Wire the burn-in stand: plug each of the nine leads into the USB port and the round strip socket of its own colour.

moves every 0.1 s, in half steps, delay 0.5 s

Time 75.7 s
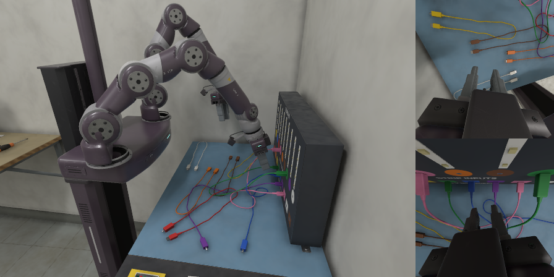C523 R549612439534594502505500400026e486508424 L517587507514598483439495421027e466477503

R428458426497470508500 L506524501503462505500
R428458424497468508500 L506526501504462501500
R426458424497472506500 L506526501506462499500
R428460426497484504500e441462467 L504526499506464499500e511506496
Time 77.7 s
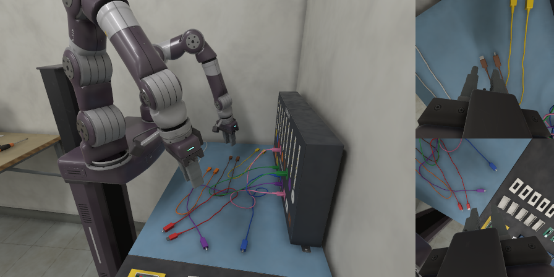C523 R489577366521597514555500416026e437475390 L524618509517596523570505428027e485499495

L500520500501474494500
L498516500501480496500
L498512500500486500500
L500510500500492500500
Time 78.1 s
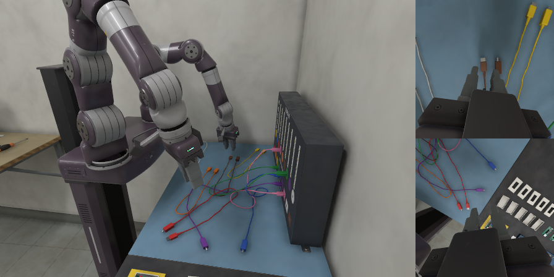C523 R489577365520597513555500416026e437475390 L525624508516594531587502451027e484508492

L498506502500496500500
L498502502
hold
hold
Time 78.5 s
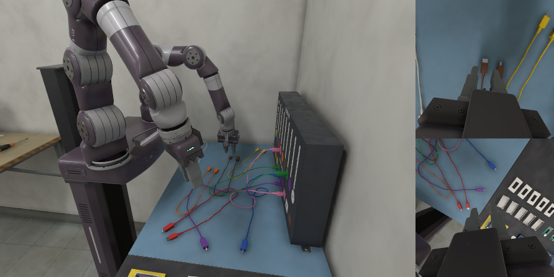C523 R489577365520597513555500416026e437475390 L525629508512593535595500468027e487514490

hold
hold
hold
L500498502
hold
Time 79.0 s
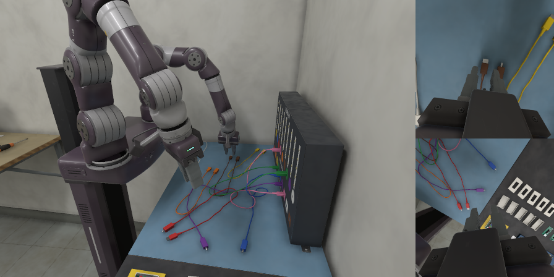C523 R489577365520597513555500416026e437475390 L525630508511593536595500470027e487515490

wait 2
L498512502
L498524502500498500500
L496526501
L496524501
L500518500500500498500
L498514500
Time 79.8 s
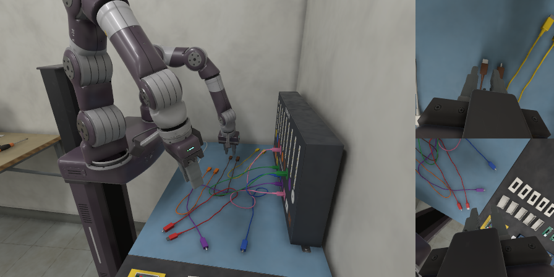C523 R489577365520597513555500416026e437475390 L525630509511593536595500470027e487515490

L498510500
L498510500
hold
L498510500500500500473
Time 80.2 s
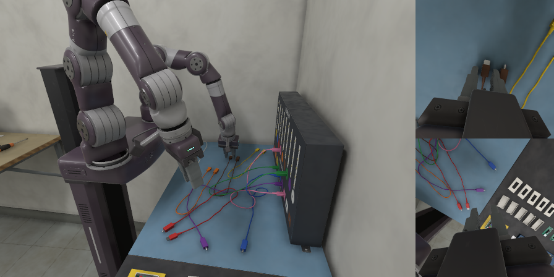C523 R489577365520597513555500416026e437475390 L525636509510593536596500471027e489520490

hold
L498510502498500500500
hold
hold
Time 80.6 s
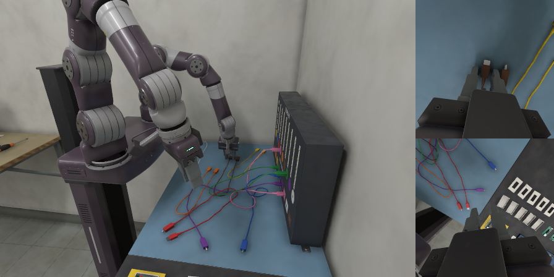C523 R489577365520597513555500416026e437475390 L525637509511592536596500471027e489521490

hold
L502492500
L502470498498504500500
L500440486500514500500
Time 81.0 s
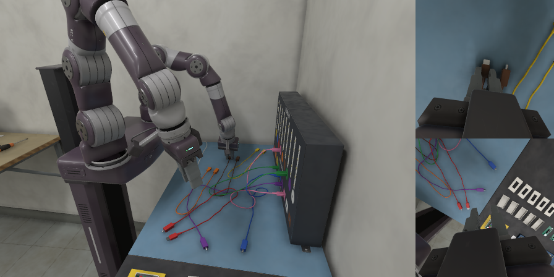C523 R489577365520597514555500416026e437475390 L524637509511592537596500471015e489522490

L499424469500522500500
L500428443500528500500
L500442421500530500500
L498460406500530502500
